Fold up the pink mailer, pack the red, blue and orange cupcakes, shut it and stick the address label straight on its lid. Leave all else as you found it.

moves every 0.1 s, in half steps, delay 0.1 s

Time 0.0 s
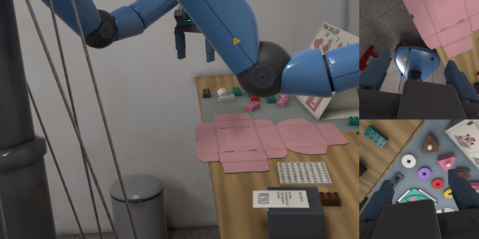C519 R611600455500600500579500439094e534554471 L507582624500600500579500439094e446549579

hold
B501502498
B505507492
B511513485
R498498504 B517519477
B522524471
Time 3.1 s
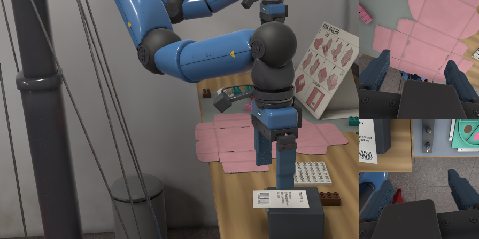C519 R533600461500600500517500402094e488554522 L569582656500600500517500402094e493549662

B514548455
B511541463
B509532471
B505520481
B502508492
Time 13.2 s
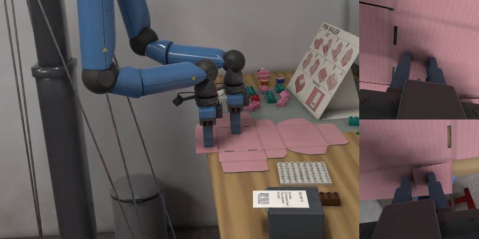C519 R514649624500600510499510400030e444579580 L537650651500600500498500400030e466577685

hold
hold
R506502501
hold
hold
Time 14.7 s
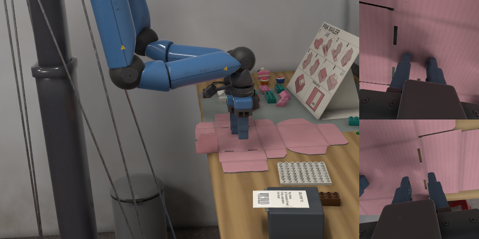C519 R541639609500599510498510401030e461579587 L537650651500600500498500400030e466577685

R580506440
R566524455
R549544472
R531550488
R518544497
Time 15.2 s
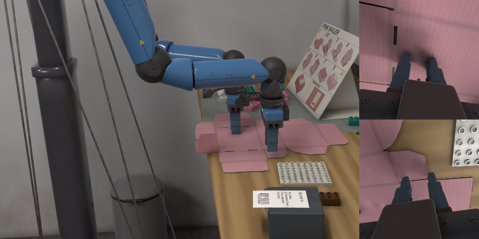C519 R558645597500600510498510401030e479575586 L537650651500600500498500400030e466577685

R507532500
R502518503
R501508509
R502508513
R502506513
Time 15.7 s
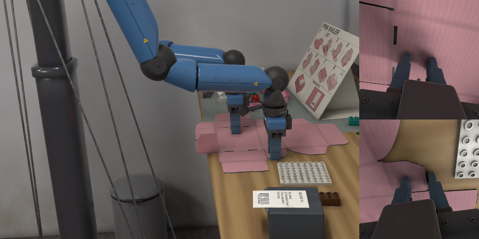C519 R560650597501600509498509400031e482574587 L537650651501600500498500400030e466577685

R501504514 L496516501
R501498512
R501490512
R501480512
R501474514
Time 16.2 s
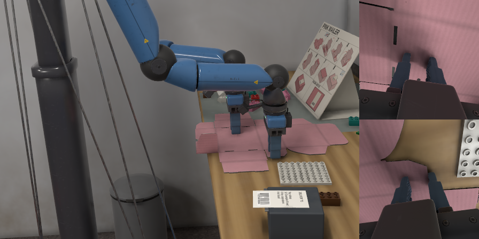C519 R560649598500600508498508400032e482574587 L537650651500600500499500400030e466577685

R500474520
R499474523
R499476526
R500482524506500501500
R499492506516500501500
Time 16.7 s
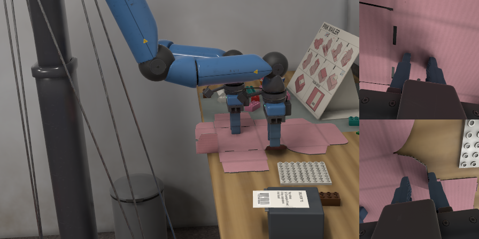C519 R560641601501600508498508400031e481574588 L537650651500600500499500400030e466577685

R499504486527500500500
R498526474533502501500
R500540473532502499500
R501538482522500499500
R501528494
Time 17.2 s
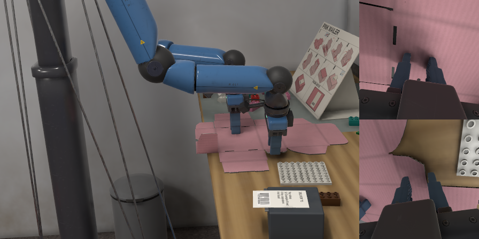C519 R559646597501595532497532405030e481575583 L537650651500600500499500400030e466577685

R503514508503500500500
R502502516
R502488516
R502474513
R503468518494500499500
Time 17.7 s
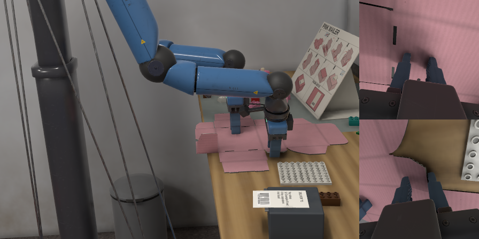C519 R559647599501594534498534406030e482574583 L537650651500600500499500400030e466577685

R502468526487500499500
R502474533481500501500
R503482538477500502500
R505492544474500502500
R502500548476500500500
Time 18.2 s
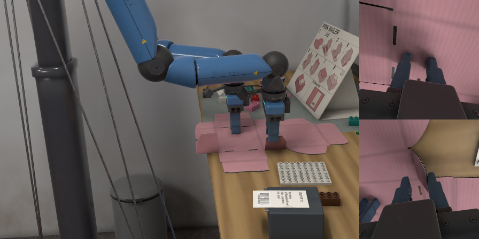C519 R560639607501598518498518402030e480575587 L537650651500600500499500400030e466577685

R502506548486500501500
R504508546
R505516541
R503526535
R503530528
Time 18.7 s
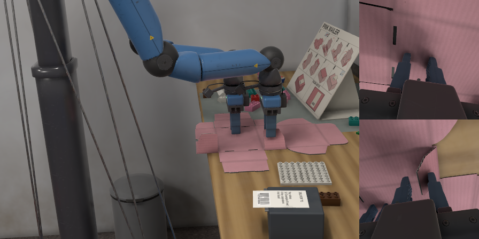C519 R560642619500600509498509400030e484573593 L537650651500600500499500400030e466577685

R501528519
R501524512
R502522506
R502514503
hold
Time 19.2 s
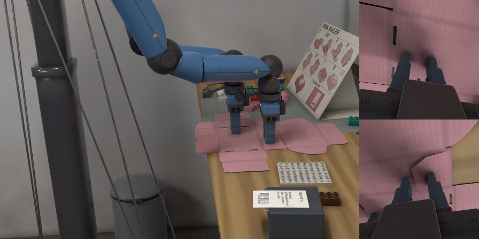C519 R560649623500600509498509400030e486572595 L537650651500600500499500400030e466577685

hold
R486488501
R468470501500498500500
R453458500500488500500
R446454500500476500500 L497512502
